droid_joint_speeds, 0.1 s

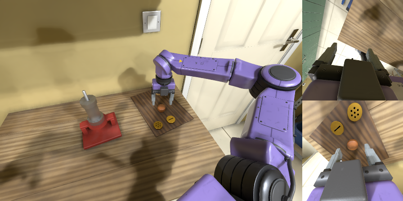R joints 133 69 49 106 71 103 31, 475 -358 79, 0 0 -100, 53 85 0, 73. L joints 161 -16 -38 103 51 -87 -16, 439 390 216, 0 0 -100, 0 -100 0, 94. Torso joints 641. Base. Head -35 44. Camera 118 -47 541, 59 -41 -70, -57 -82 0

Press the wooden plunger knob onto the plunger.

[0.00, 0.00, 0.00, 0.00, 0.00, 0.00, 0.00, 0.22, 0.00, 0.00, 0.00, 0.00, 0.00, 0.00, 0.00, 0.00, 0.000, 0.000, 0.000, 0.00, 0.00, 0.00]
